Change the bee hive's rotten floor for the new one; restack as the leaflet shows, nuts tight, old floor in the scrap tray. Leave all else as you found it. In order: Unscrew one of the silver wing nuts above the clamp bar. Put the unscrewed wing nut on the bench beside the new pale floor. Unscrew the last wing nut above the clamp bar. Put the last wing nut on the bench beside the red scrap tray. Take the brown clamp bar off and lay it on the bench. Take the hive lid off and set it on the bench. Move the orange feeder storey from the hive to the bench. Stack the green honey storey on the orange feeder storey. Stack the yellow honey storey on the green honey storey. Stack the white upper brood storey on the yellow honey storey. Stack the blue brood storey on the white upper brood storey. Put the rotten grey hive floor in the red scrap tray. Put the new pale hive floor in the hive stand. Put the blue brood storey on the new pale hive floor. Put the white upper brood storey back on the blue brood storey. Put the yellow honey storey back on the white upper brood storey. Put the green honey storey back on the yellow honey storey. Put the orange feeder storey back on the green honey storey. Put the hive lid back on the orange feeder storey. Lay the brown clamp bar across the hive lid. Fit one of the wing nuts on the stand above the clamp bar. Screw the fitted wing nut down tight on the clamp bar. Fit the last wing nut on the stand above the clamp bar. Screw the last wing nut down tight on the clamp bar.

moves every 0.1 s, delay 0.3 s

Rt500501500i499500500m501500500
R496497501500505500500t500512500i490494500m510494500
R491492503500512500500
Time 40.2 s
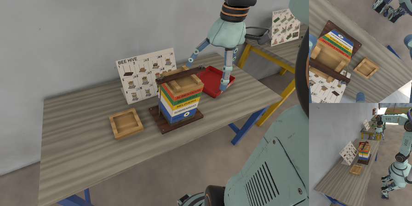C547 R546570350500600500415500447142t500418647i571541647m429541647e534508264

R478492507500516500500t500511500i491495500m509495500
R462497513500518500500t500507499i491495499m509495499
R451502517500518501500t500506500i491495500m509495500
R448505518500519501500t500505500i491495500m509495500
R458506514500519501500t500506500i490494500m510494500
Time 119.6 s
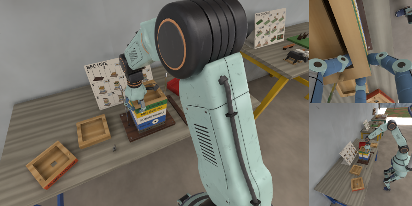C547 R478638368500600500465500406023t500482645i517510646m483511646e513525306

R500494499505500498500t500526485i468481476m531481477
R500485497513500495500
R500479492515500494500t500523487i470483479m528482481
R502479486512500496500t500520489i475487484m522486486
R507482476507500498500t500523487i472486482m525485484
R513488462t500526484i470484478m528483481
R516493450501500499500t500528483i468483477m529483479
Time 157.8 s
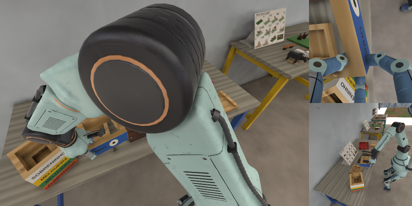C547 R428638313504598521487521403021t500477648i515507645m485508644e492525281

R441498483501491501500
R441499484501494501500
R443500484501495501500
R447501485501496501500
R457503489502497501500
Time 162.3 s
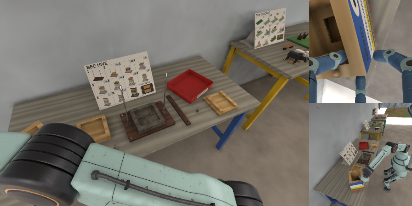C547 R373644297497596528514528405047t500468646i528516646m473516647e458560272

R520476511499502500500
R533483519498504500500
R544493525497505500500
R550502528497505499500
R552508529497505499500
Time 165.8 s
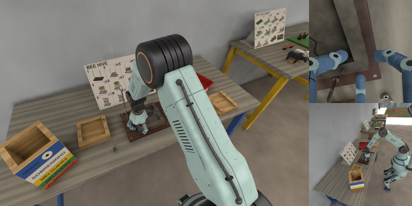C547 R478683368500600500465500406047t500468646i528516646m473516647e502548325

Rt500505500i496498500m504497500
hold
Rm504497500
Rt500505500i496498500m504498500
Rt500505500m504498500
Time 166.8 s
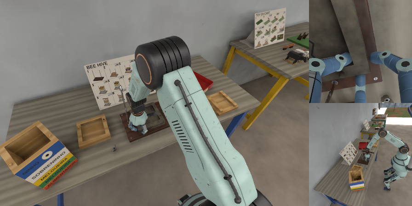C547 R478683368500600500465501406030t500478647i521512646m480511647e502548325

Ri496498500m500500499
Rt500512495i489493494m514492493
Rt500523489i478487485m526485484
Rt500523489i477486484m526484484
hold
Rt500520490
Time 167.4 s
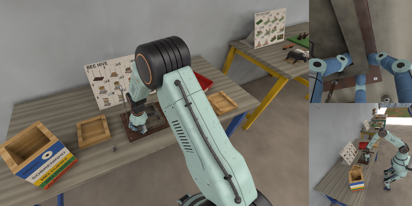C547 R478683368500600500465500406023t500481646i517510646m484511646e502548325

R500498500501501499500m523484485
R500491498509501496500
R499483495517500493500
R496478489516503494500t500524487i475485483m525483483
R494477483511509496500t500528484i473485481m527483481
R493479472506519497500t500530481i471484478m530482478
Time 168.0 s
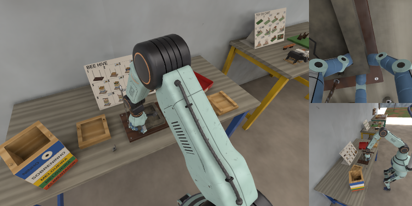C547 R478679367506599513465514407022t500479647i516509645m484509645e500544320

R491482459502529499500
R489484452501535500500
R489485449500538499500i471483479m529481479
R495487457500538499500
R502488466500539500500
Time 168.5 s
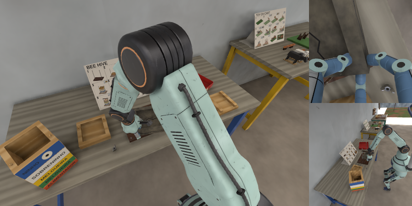C547 R474669350517597518433525430022t500480647i516509645m485509645e497534307

R509490478499538500500
R515491486499538500500
R520491494499538499500
R524492499499538499500
R527493504499538499500
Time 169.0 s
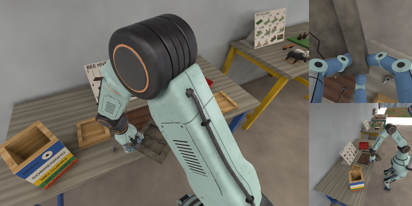C547 R476663334524597503403524492021t500480647i516509645m485509645e499529301

R529493507499537499500t500530481m528480479
R532493510500537499500
R534493512500537499500
R536493515499538500500
R536494517499537500500
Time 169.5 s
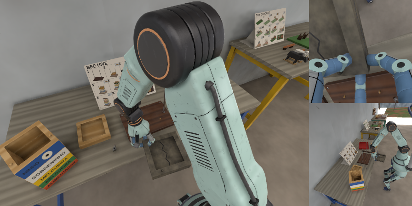C547 R491659335520597486421524557021t500480647i516509645m484509645e508526304

R538494519499537499500
R539494520499536498500
R540494520500536499500i472482480m528479480
R540494522500537499500
R540494522499537499500
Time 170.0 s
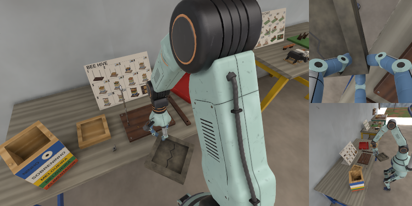C547 R511656344505597477477524594021t500480647i516509645m484509645e521525309

R540495521499537500500
R540495522500537500500
R540495522500537500500
R539495522499537500500
R539496522499537500500
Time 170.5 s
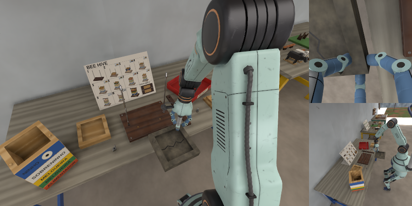C547 R532653356489597479545524586022t500479647i516509645m484508645e535525313

R539496522500537500500
R538496522500537500500t500531480i473481480m527479480
R537496523500537500500
R536497524500537501500
R534499525501537501500
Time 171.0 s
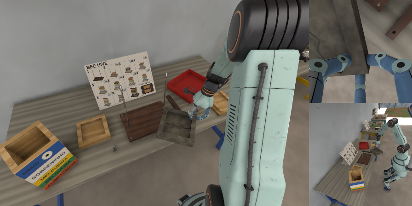C547 R553651368478597491590524536022t500479647i516508645m484508645e547528316

R533501526501537500500
R530502527500537500500
R528503528501537501500
R526505527501537501500
R525506526501537501500
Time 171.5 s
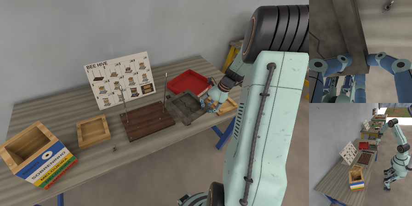C547 R572652383478597508592523468022t500479647i516508645m484508645e556532320

R523507526501537500500
R522507526501537500500
R521508525502537500500t500532479i474482480m526479480
R520509525502538500500
R518511522502534500500
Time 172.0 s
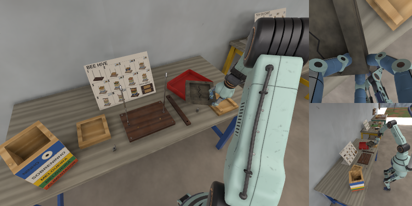C547 R586655397488597520550523416022t500479647i516508645m484508645e561539326

R515512519502528500500
R509508513502517500500
R502503505501507500500
R499499501i475481481m526479481
R499499500502499499500
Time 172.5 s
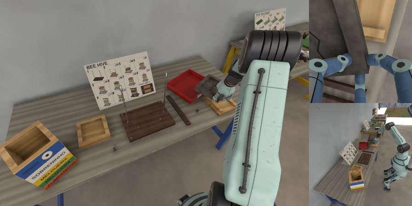C547 R595661408501597524497524403022t500479647i516508645m484508645e564547331

hold
R500499500502500500500
hold
hold
hold
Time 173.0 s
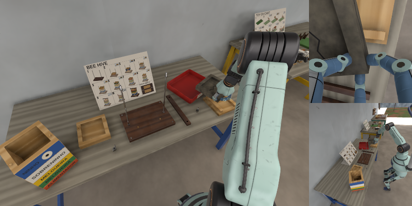C547 R595662408502597525496525403022t500479647i516508645m484508645e563547332

B506500500
B517501500
Rt500533478i475482482m525479482 B531503500
B544504500
B554504501
B559504501
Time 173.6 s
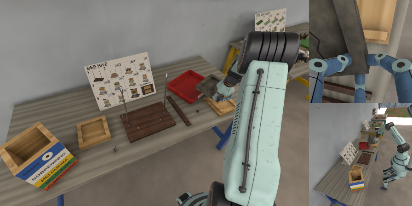C547 R595661409501597525496525403022t500479647i516508645m484508645e561547334

B560504501
B557504500
Ri476481483 B551504500
B541504500
B528502500
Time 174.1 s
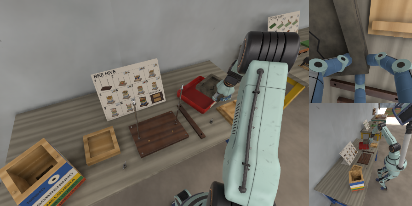C548 R596662408502597525496525403022t500479647i516508645m484508646e562547334

B514501500
hold
hold
hold
hold
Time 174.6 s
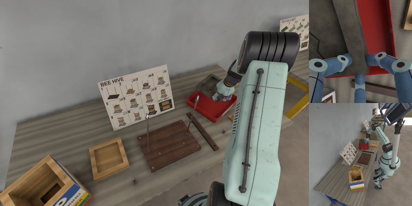C548 R596662408502597525496525403022t500479647i516508645m484508646e564547331

hold
hold
hold
R501496500
R501496500t500533477i477481483m524479482
